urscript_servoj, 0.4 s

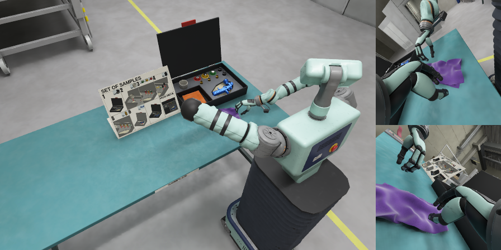R joints 63 53 -84 112 15 -27 85, 454 -28 62, 15 38 -91, 66 65 38, 19, tips 13 23 104, 18 55 105, 3 55 105. L joints 102 62 -126 116 -40 9 131, 391 127 75, -15 -9 -98, -39 92 -3, 22, tips 12 -22 104, 18 -57 105, 3 -57 105. Torso joints 286. Base. Camera -321 802 1180, 57 -34 -75, -52 -85 0
servoj([1.1078, 0.9316, -1.4734, 1.9622, 0.2605, -0.4718, 1.4799]) # right
rq_move(194) # right
set_thumb([0.013, 0.023, 0.104]) # right
set_index([0.018, 0.055, 0.105]) # right
set_middle([0.003, 0.055, 0.105]) # right
servoj([1.7749, 1.0806, -2.2010, 2.0266, -0.7016, 0.1536, 2.2849]) # left
rq_move(184) # left
set_thumb([0.012, -0.022, 0.104]) # left
set_index([0.018, -0.057, 0.105]) # left
set_middle([0.003, -0.057, 0.105]) # left
set_torso([0.286])
set_base([0.000, 0.000, 0.0000])

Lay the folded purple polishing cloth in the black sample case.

servoj([1.1459, 0.9020, -1.4471, 1.9825, 0.4554, -0.7867, 1.6760]) # right
rq_move(178) # right
set_thumb([0.013, 0.020, 0.104]) # right
set_index([0.018, 0.058, 0.105]) # right
set_middle([0.003, 0.058, 0.105]) # right
servoj([1.8156, 1.1024, -2.2415, 2.0126, -0.6111, 0.1384, 2.3937]) # left
rq_move(162) # left
set_thumb([0.012, -0.018, 0.104]) # left
set_index([0.018, -0.061, 0.105]) # left
set_middle([0.003, -0.061, 0.105]) # left
